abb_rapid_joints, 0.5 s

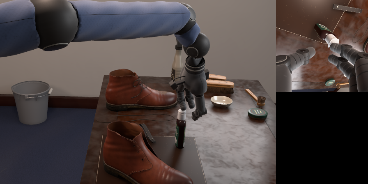R joints 100 28 -124 36 -57 36 42, 1120 -463 913, 28 20 -94, 33 90 29, 31, tips 0 -27 177, 15 27 177, -15 26 178. Torso joints 618. Camera 77 -1238 1511, 66 65 -39, 71 -70 3
MoveAbsJ [100.0,27.7,-123.6,36.0,-57.3,35.5,42.4], vmax, fine, tool0;
g_MoveTo 30.6;
Set_thumb [0.0,-26.8,176.8];
Set_index [15.2,27.1,176.7];
Set_middle [-15.2,25.6,178.2];
Set_torso [618.5];

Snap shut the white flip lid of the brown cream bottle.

MoveAbsJ [98.8,27.1,-124.0,35.2,-56.8,35.2,42.3], vmax, fine, tool0;
g_MoveTo 30.0;
Set_thumb [0.0,-26.5,176.9];
Set_index [15.2,24.5,178.4];
Set_middle [-15.2,25.8,178.5];
Set_torso [617.2];
